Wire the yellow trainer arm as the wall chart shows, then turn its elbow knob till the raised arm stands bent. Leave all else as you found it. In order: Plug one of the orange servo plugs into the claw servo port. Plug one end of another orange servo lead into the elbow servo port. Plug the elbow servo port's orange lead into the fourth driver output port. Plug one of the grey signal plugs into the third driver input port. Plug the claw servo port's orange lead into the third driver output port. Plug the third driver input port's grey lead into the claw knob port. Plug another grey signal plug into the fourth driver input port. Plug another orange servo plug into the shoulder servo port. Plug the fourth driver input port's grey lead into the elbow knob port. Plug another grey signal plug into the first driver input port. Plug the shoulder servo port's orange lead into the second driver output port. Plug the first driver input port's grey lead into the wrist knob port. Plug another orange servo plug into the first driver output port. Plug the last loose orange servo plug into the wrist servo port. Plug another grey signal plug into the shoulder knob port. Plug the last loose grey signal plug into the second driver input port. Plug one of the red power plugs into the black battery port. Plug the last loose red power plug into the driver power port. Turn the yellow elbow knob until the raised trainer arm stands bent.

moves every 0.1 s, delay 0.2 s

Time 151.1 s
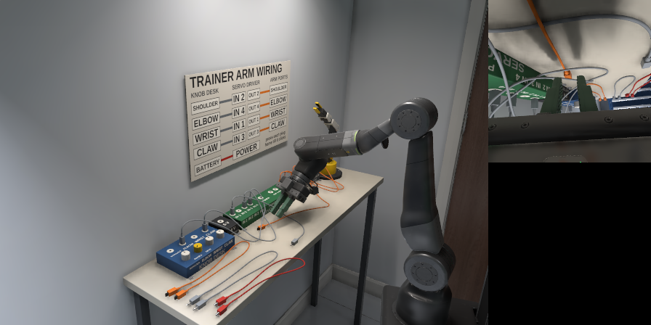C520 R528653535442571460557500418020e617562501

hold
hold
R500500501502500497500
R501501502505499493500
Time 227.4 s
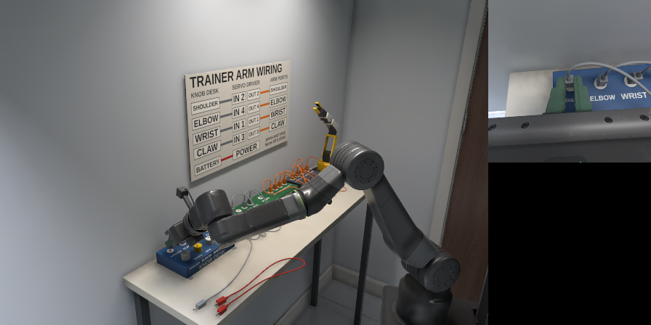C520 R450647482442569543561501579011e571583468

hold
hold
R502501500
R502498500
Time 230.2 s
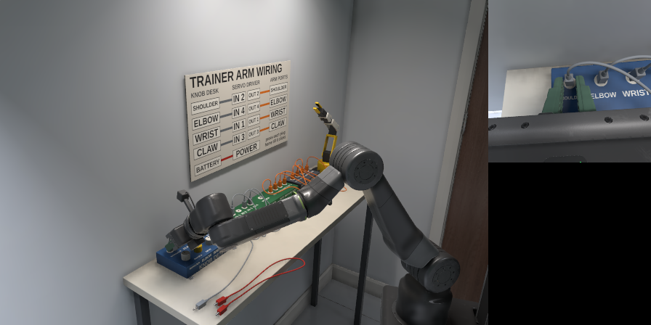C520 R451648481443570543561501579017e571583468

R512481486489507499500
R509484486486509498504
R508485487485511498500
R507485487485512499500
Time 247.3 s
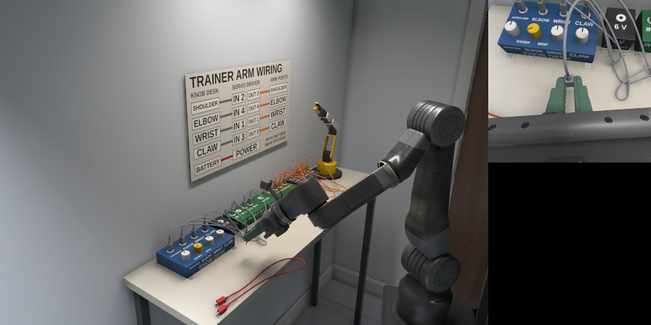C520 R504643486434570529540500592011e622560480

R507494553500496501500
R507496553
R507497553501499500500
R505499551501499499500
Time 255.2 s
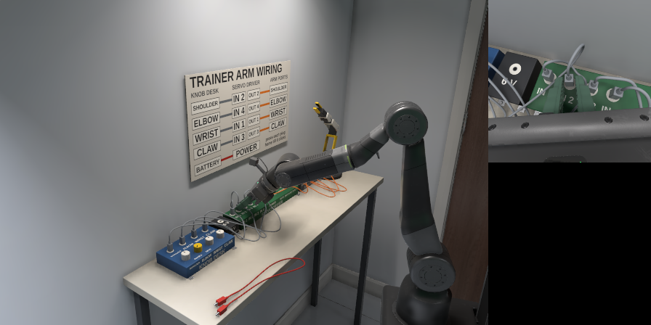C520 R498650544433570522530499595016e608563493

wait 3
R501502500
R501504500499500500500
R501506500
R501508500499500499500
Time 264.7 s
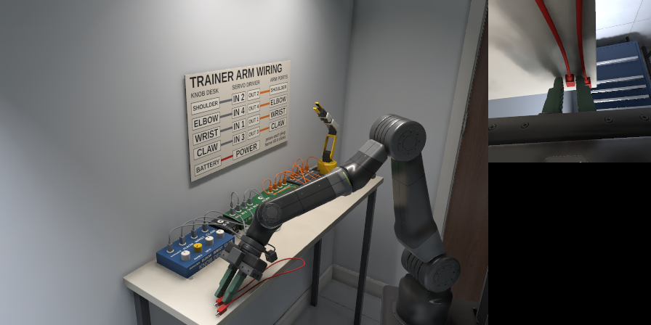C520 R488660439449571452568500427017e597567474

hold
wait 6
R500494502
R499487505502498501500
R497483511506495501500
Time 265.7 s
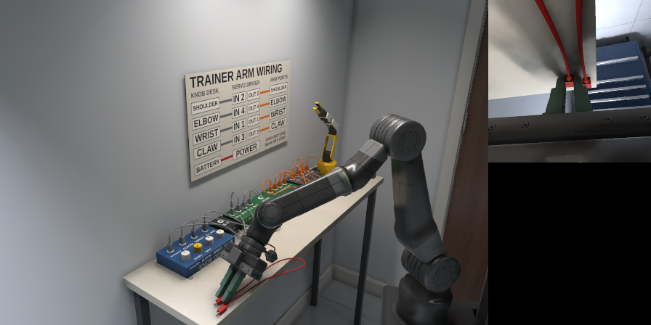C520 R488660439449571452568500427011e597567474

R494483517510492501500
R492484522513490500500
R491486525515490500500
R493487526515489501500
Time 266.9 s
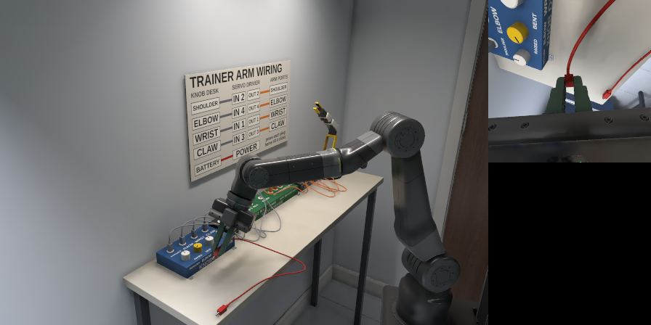C520 R484641465461589478590531469011e598567478

R506485525515489500500
R507488526515489501500
R510491527515488501500
R511492527515489501500
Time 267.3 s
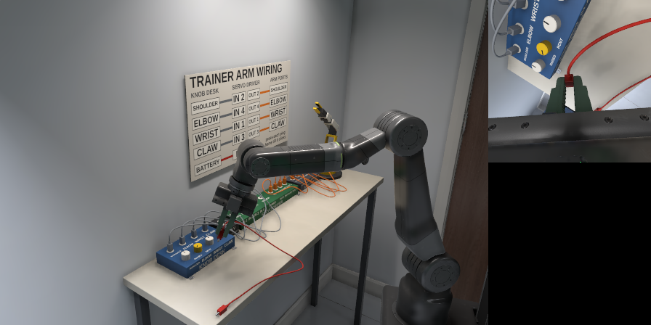C520 R486635474463592490593536490011e600566479

R511493527516489501500
R510493527516489501500
R510493528515489501500
R511493528515489500500
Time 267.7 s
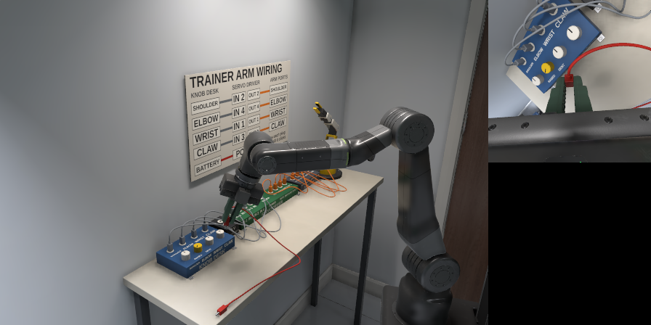C520 R491631487462592507591537518011e605564480

R511493527515489501500
R507494527515489501500
R503494527515489501500
R496497526515489500500
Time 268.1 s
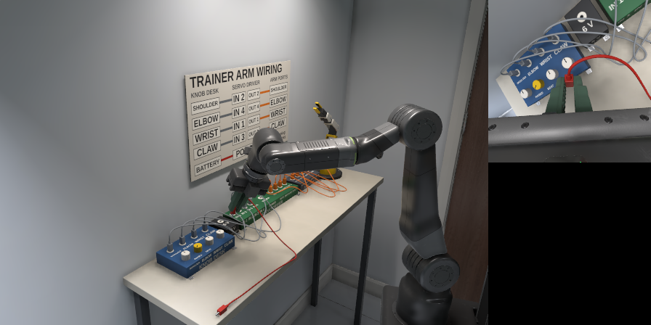C520 R494629498459589519587532538011e610562482

R489499525515489501500
R485500525515489501500
R485500525515489501500
R485500525515489501500
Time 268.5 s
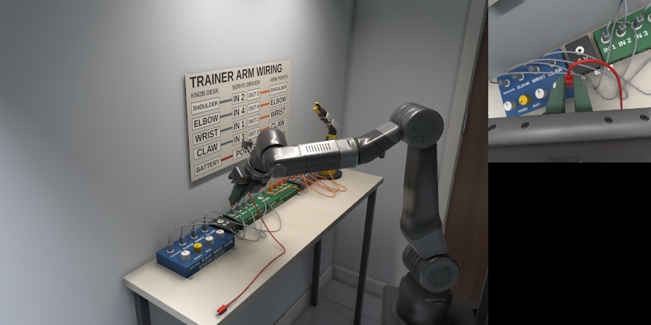C520 R494627510454583531578521558011e610562483

R485502525515489501500
R482509524512492501500
R481517522508495501500
R485529516504497501500
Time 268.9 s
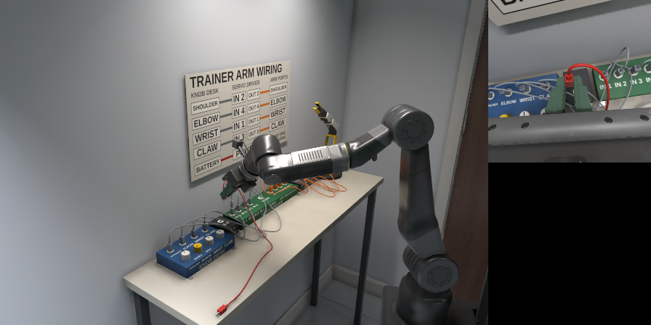C520 R486628522446574541565505576011e605564485

R493536508
R502532499
R510523493
R512511491
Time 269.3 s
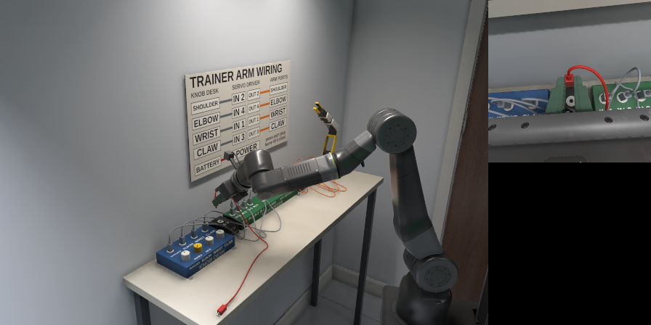C520 R479640529443570544561500579011e596567487

R510504493
R506500496
hold
R501499500
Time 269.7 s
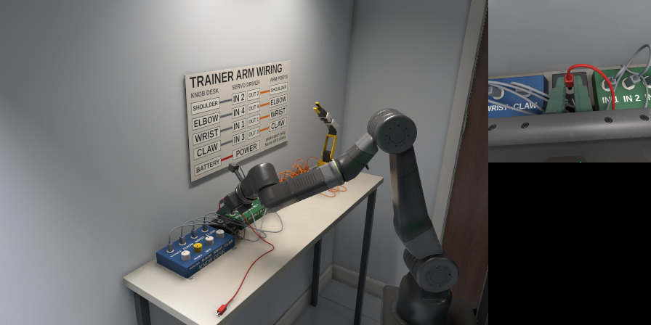C520 R483646526443570544561500579011e597566486

hold
hold
R500501501502500501500
R499503500503500502500
R499504500502500502500
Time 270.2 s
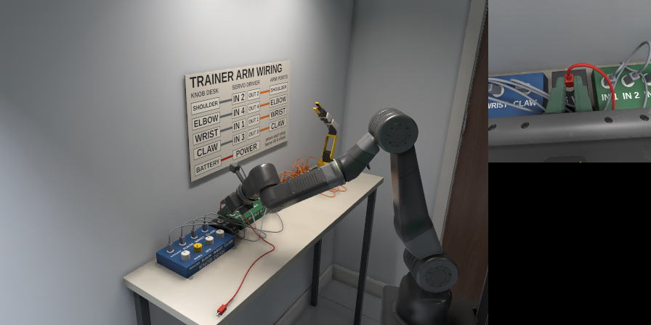C520 R483646526443570544561500579011e598566486

R501504500
R501505500
R501508500
R501509500
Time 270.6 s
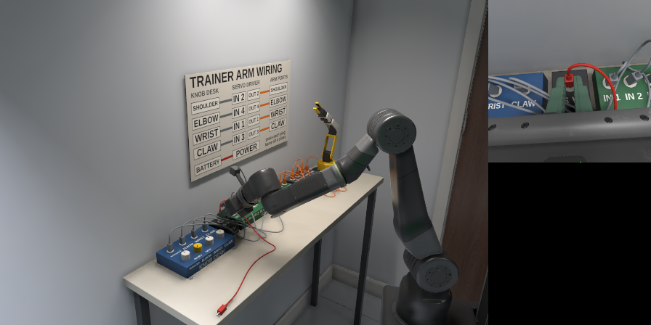C520 R483648525442567546561499579011e597567486

R501510500
R501509500
R501505501
R501502501
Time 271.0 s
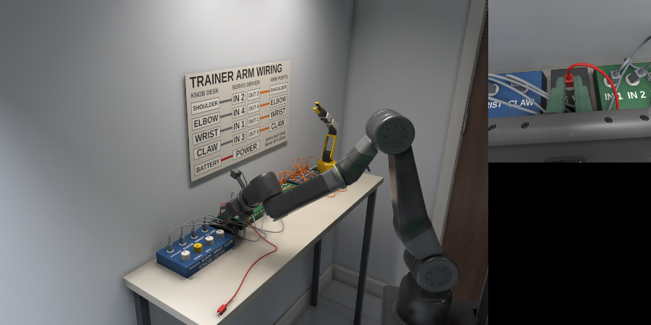C520 R483650525441566546561499579011e596567487

R501499501
hold
R501498500
hold
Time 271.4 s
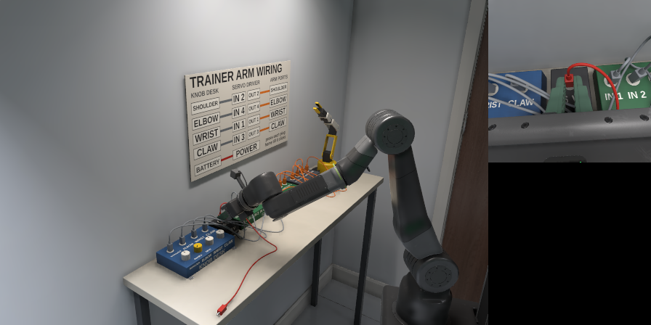C520 R483650525441567546561499579011e596567487

hold
R501498500500500500514
R501498500500500500506
hold
hold
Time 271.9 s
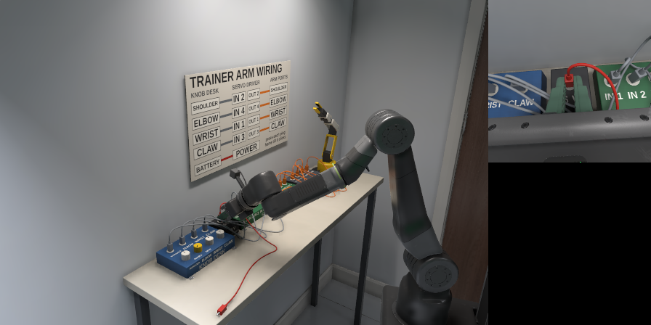C520 R483650525442568546561499579011e596567486

R501499500
hold
hold
hold
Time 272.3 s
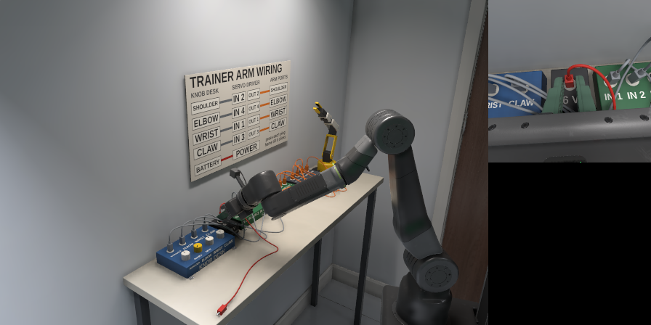C520 R483650525442567546561499579017e596567486

R505495497
R509489493
R513482487497502500500
R515479483493505499504
R514477481489508499500
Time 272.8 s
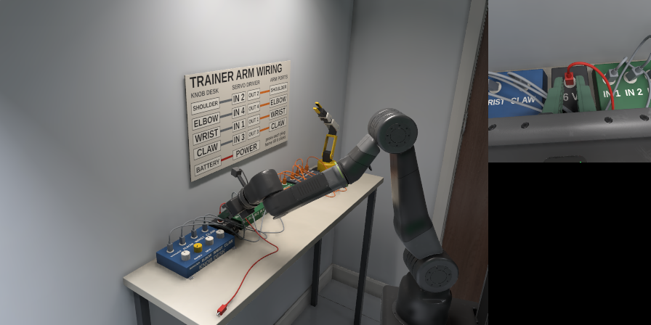C520 R484648525442567546561499579017e599566486

R512477480486510498500
R510479478485510498500
R509482477484510498500
R508488475484511498500
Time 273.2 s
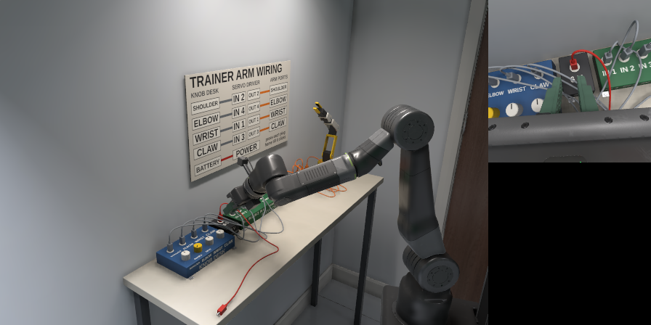C520 R490639517447573542568508573021e606563483

R506493473484511498500
R504498471484510498500
R503502470484510497500
R503503469485511497500
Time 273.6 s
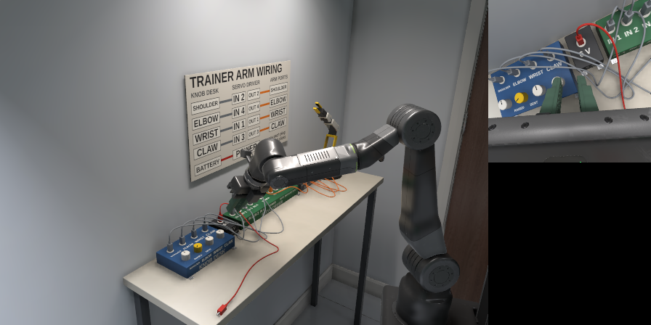C520 R493633505456585529580523555021e609563482

R503503469485511498500
R503503469484510498500
R503503469484510498500
R503503469484510498500
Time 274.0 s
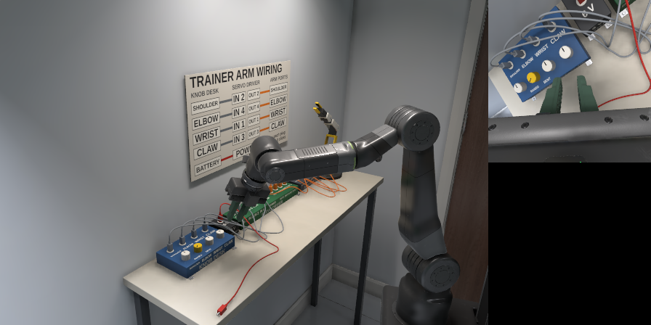C520 R495634491462591516588530536021e607563480

R503503469484511498500
R503502470484511498500
R503502469484510499500
R503502469484510499500
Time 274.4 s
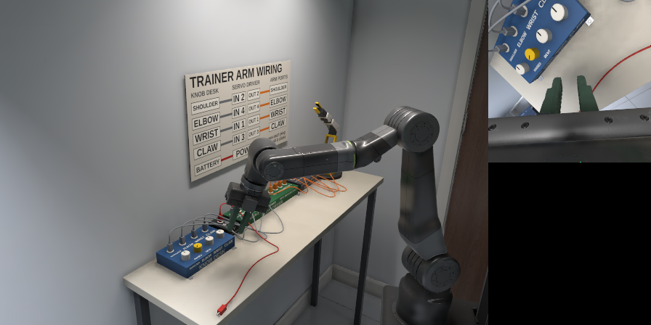C520 R495635479466594501593533516021e606564479

R503503469484510498500
R503503469484510498500
R503502469484511498500
R503502469484511498500
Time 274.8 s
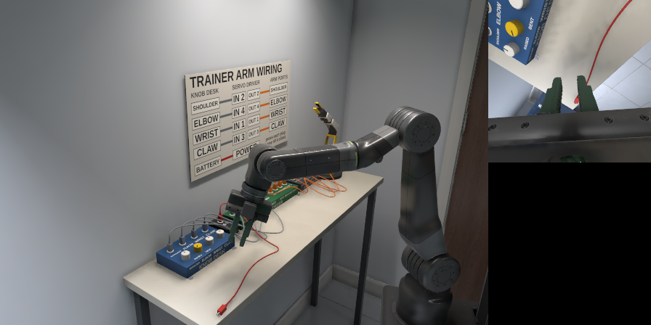C520 R496637466467593484594532493021e606564478

R503503470484510498500
R502505472485510498500
R501508474485510498500
R497514478484510499500
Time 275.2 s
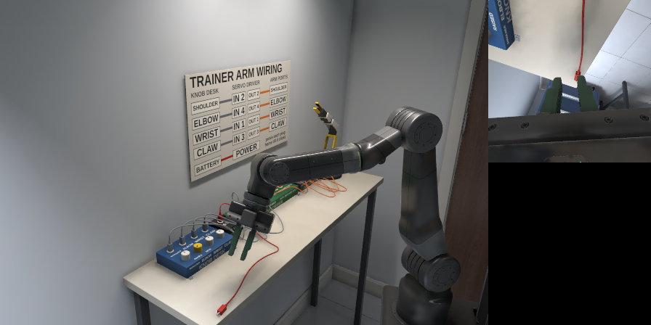C520 R497639450466588466592523468021e607563477

R494519483484511499500
R493522487485510498500
R493522490486509498500
R495517493489507499500
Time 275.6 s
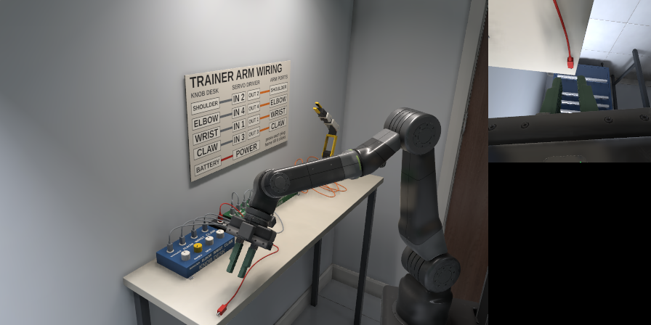C520 R496645440462579452586511450021e605564476

R497511496493505500500
hold
hold
hold
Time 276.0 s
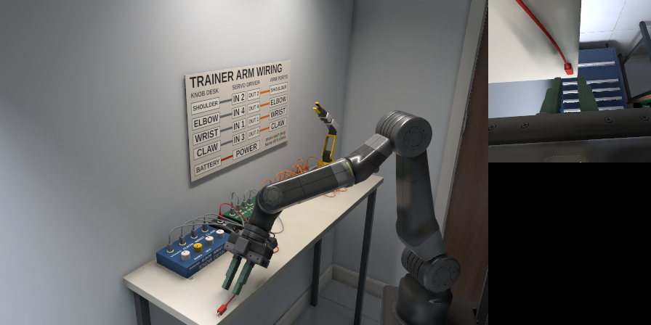C520 R493652437458572445580501440021e600566476

hold
R500501498500497500500
R498504497500494500500
R495508495500492500500
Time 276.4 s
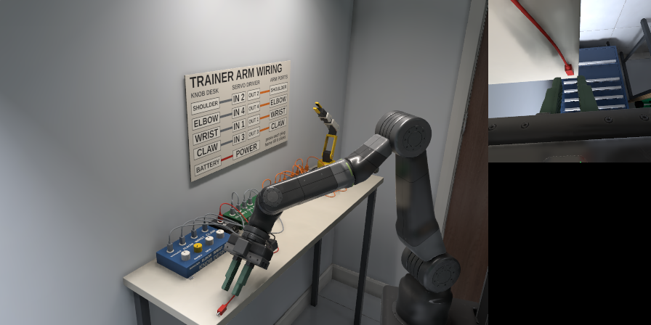C520 R493653437457571444579500439021e600566476

R494510493500491500500
R494511491500494500500
R495510491500497500500
R497508492
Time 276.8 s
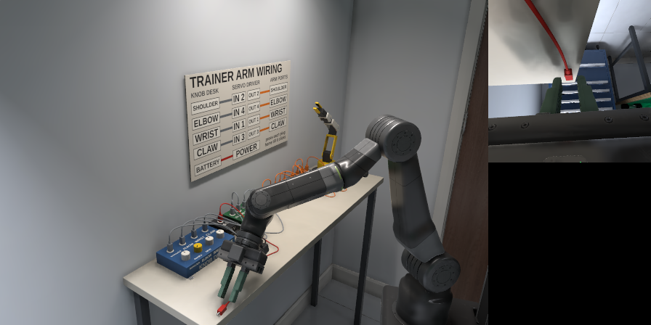C520 R491657434464571439586500449021e594568475

R498505495
hold
hold
R501499500499500500479
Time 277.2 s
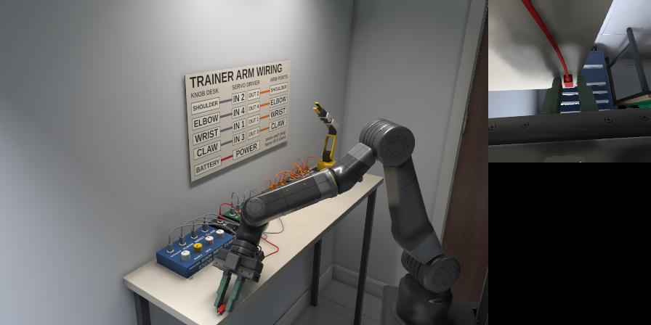C520 R489660431465571439587500451021e590570474

hold
hold
hold
R501499501
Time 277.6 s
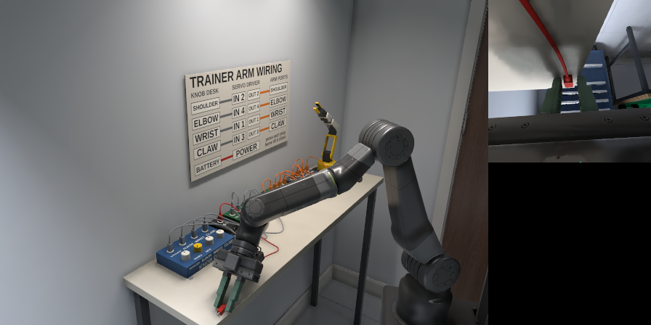C520 R489660430465571438587500451021e590570474

hold
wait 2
R502493502501500501500
R505487505502498501500
R511482512506495502500
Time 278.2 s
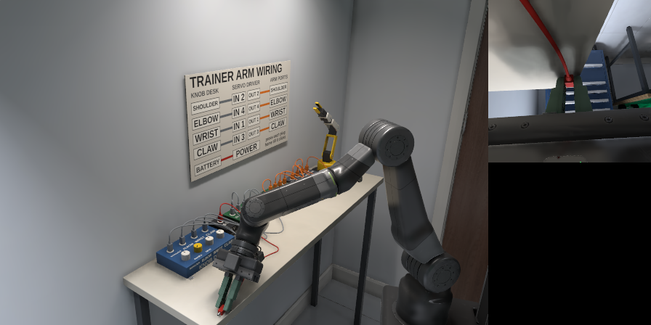C520 R489660431465571438587500451011e590570474

R516481519510493504500
R521483524512491505500
R524485527513489505500
R525486529514488505500
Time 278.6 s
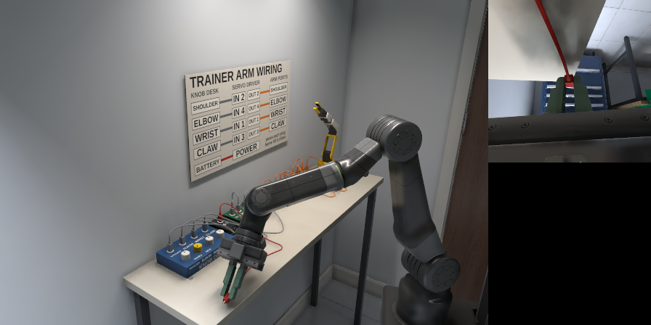C520 R493654435467575443590507457011e596567475

R525486529514488505500
R525488530514489505500
R525490532514489505500
R525493535514489505500
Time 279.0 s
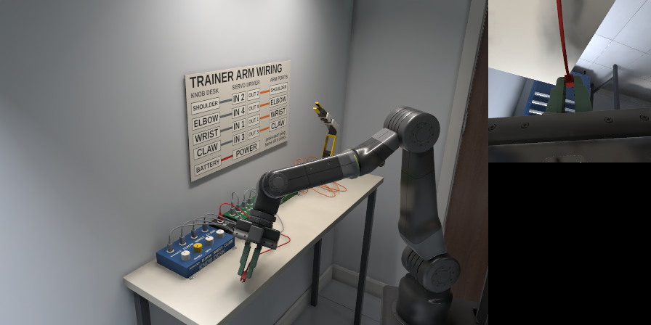C520 R503648448469583453595521476011e608563479

R525495536514488505500
R526495537514488505500
R526495537515489505500
R526495537515489505500
